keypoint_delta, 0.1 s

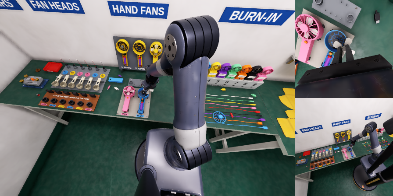R 7 652 452, -12 98 17, 80 -1 60, 14. Base. Camera 743, 0 87 49, 100 0 0

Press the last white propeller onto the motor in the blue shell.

R467510502501499502492500497 B500500500
